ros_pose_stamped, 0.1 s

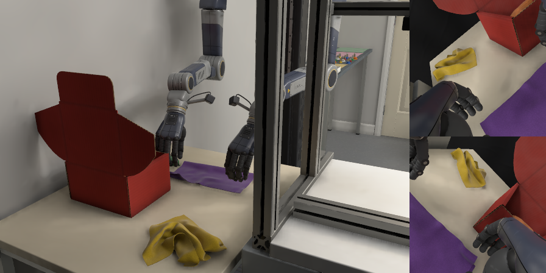R 500 -116 59, -2 0 -100, 97 24 -2, 39, tips 15 20 124, 21 74 126, 4 74 125, -12 75 122, -28 77 109. L 496 90 58, -3 -8 -100, -99 14 2, 39, tips 15 -20 124, 21 -74 125, 4 -74 125, -13 -75 122, -28 -77 109. Base. Camera 1452 559 549, -81 -49 -34, -51 86 -3
right_pose: {position: {x: 0.4997, y: -0.1157, z: 0.0594}, orientation: {x: -0.614, y: -0.789, z: 0.007, w: 0.008}}
right_gripper: {position: 0.0391}
right_thumb: {thumb_x: 0.0146, thumb_y: 0.0198, thumb_z: 0.1244}
right_index: {index_x: 0.0207, index_y: 0.0737, index_z: 0.1255}
right_middle: {middle_x: 0.0043, middle_y: 0.0740, middle_z: 0.1255}
right_ring: {ring_x: -0.0125, ring_y: 0.0747, ring_z: 0.1217}
right_little: {little_x: -0.0276, little_y: 0.0765, little_z: 0.1092}
left_pose: {position: {x: 0.4957, y: 0.0896, z: 0.0575}, orientation: {x: 0.657, y: -0.753, z: 0.020, w: 0.041}}
left_gripper: {position: 0.0393}
left_thumb: {thumb_x: 0.0147, thumb_y: -0.0200, thumb_z: 0.1244}
left_index: {index_x: 0.0211, index_y: -0.0743, index_z: 0.1253}
left_middle: {middle_x: 0.0039, middle_y: -0.0744, middle_z: 0.1252}
left_ring: {ring_x: -0.0127, ring_y: -0.0746, ring_z: 0.1216}
left_little: {little_x: -0.0279, little_y: -0.0767, little_z: 0.1094}
base: {forward: 0.0000, left: 0.0000, turn_left: 0.000}

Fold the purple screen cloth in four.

right_pose: {position: {x: 0.4919, y: -0.1177, z: 0.0728}, orientation: {x: -0.590, y: -0.807, z: -0.001, w: 0.005}}
right_gripper: {position: 0.0399}
right_thumb: {thumb_x: 0.0147, thumb_y: 0.0191, thumb_z: 0.1244}
right_index: {index_x: 0.0206, index_y: 0.0738, index_z: 0.1255}
right_middle: {middle_x: 0.0044, middle_y: 0.0744, middle_z: 0.1255}
right_ring: {ring_x: -0.0125, ring_y: 0.0744, ring_z: 0.1217}
right_little: {little_x: -0.0274, little_y: 0.0760, little_z: 0.1092}
left_pose: {position: {x: 0.4849, y: 0.0906, z: 0.0739}, orientation: {x: 0.630, y: -0.776, z: 0.024, w: 0.029}}
left_gripper: {position: 0.0402}
left_thumb: {thumb_x: 0.0147, thumb_y: -0.0193, thumb_z: 0.1244}
left_index: {index_x: 0.0211, index_y: -0.0747, index_z: 0.1253}
left_middle: {middle_x: 0.0040, middle_y: -0.0740, middle_z: 0.1251}
left_ring: {ring_x: -0.0127, ring_y: -0.0751, ring_z: 0.1216}
left_little: {little_x: -0.0278, little_y: -0.0772, little_z: 0.1094}
base: {forward: -0.0002, left: 0.0000, turn_left: 0.000}
